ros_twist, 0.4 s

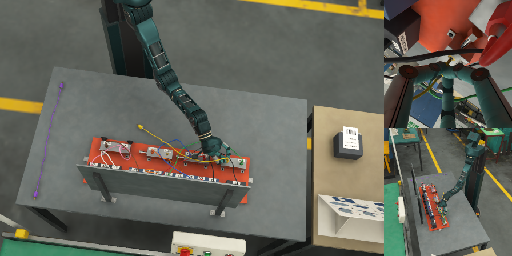R 743 130 76, 52 43 -74, -80 56 -23, 0, tips 0 -11 151, 0 0 145, -11 6 152. Base. Camera 1190 -378 1927, -32 22 -92, 43 90 6

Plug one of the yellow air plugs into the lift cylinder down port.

twist: {linear: {x: 0.000, y: -0.001, z: -0.012}, angular: {x: 0.00, y: 0.00, z: 0.00}}
gripper: {position: 0.017}
thumb: {thumb_x: 0.000, thumb_y: 0.000, thumb_z: 0.000}
index: {index_x: 0.000, index_y: 0.000, index_z: 0.000}
middle: {middle_x: 0.000, middle_y: 0.000, middle_z: 0.000}
cmd_vel: {linear: {x: 0.000, y: 0.000}, angular: {z: 0.000}}
